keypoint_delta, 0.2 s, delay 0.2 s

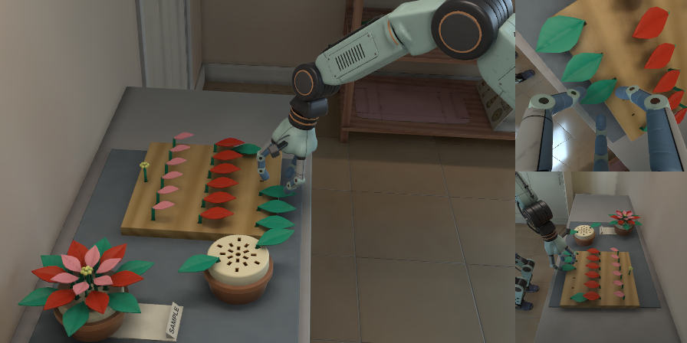R 70 895 1214, -24 97 2, -42 -12 90, 50, tips 0 -33 147, 28 16 147, -29 17 147. Base. Camera 976, 1 59 81, 100 -2 0

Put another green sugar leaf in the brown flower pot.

R499520500500500503498501492i500500500m500500500 B500500500
